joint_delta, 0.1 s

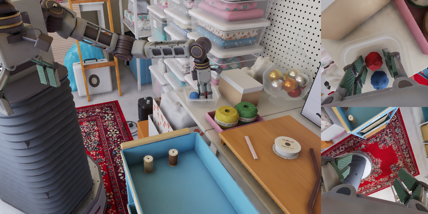R joints 121 57 -96 112 -66 102 -123, 466 -223 344, 0 0 -100, 0 -100 0, 112. L joints 45 40 -27 72 42 -95 35, 692 457 34, 17 9 -98, 47 -88 0, 54. Torso joints 224. Camera 912 -509 620, -35 75 -56, 91 42 0

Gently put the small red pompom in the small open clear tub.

L513502503506503481500500
